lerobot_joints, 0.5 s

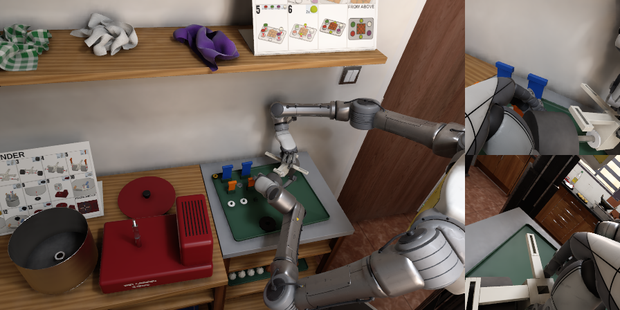R joints 72 27 -70 48 117 -101 -123, 652 -144 924, -6 9 -99, -90 42 9, 18, tips 15 28 133, 17 77 135, 7 48 68, -11 46 60. L joints 31 29 -57 101 6 -43 102, 633 -13 905, 10 -72 -68, -99 -13 -1, 71, tips 11 -7 134, 26 -93 135, 6 -95 135, -11 -47 60. Torso joints 810. Base. Camera 176 842 1915, 46 -58 -67, -74 -67 7
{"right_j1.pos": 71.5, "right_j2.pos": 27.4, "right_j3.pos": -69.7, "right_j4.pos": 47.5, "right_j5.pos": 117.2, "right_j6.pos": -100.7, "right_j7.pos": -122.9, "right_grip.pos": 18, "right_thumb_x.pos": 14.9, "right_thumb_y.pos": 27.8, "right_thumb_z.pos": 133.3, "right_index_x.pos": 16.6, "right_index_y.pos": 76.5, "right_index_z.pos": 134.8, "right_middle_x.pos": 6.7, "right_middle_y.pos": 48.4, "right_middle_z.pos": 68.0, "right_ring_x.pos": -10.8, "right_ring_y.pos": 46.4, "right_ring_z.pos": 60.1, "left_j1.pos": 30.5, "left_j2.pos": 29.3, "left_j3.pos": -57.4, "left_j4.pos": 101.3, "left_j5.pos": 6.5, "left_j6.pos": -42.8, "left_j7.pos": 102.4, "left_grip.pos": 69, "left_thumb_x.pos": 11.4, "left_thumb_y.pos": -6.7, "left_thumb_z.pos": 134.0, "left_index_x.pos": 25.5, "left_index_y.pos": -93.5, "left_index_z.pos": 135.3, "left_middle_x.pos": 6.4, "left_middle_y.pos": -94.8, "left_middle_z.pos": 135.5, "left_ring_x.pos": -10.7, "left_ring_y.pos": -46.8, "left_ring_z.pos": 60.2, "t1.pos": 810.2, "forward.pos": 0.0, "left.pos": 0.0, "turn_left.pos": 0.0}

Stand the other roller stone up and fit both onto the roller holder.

{"right_j1.pos": 71.5, "right_j2.pos": 27.6, "right_j3.pos": -69.5, "right_j4.pos": 45.5, "right_j5.pos": 117.0, "right_j6.pos": -101.3, "right_j7.pos": -123.9, "right_grip.pos": 3, "right_thumb_x.pos": 19.0, "right_thumb_y.pos": 67.3, "right_thumb_z.pos": 116.2, "right_index_x.pos": 23.5, "right_index_y.pos": 33.8, "right_index_z.pos": 114.9, "right_middle_x.pos": 6.7, "right_middle_y.pos": 48.5, "right_middle_z.pos": 68.0, "right_ring_x.pos": -10.8, "right_ring_y.pos": 45.6, "right_ring_z.pos": 60.7, "left_j1.pos": 31.0, "left_j2.pos": 28.2, "left_j3.pos": -57.6, "left_j4.pos": 100.5, "left_j5.pos": 6.1, "left_j6.pos": -43.3, "left_j7.pos": 102.4, "left_grip.pos": 55, "left_thumb_x.pos": 16.4, "left_thumb_y.pos": -56.9, "left_thumb_z.pos": 121.9, "left_index_x.pos": 23.9, "left_index_y.pos": -66.4, "left_index_z.pos": 132.2, "left_middle_x.pos": 6.9, "left_middle_y.pos": -71.0, "left_middle_z.pos": 131.1, "left_ring_x.pos": -10.7, "left_ring_y.pos": -46.9, "left_ring_z.pos": 60.2, "t1.pos": 810.3, "forward.pos": -0.1, "left.pos": 0.1, "turn_left.pos": 0.0}
